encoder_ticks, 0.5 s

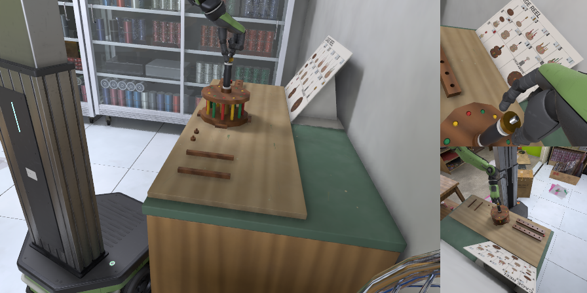R joints -40 54 120 -57 78, 306 -401 967, 2 -3 -100, 82 -57 3, 7, tips -2 30 125, 33 61 125, 6 45 70, -10 42 62. Torso joints 902. Base. Camera -583 -832 1169, 79 39 -48, 47 -88 7
1594,2658,3418,1396,2939,7,-2,30,125,33,61,125,6,45,70,-10,42,62,902,0,0,2048

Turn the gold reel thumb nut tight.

1595,2657,3417,1397,2937,0,13,40,123,23,51,122,6,44,71,-10,42,62,902,0,0,2048
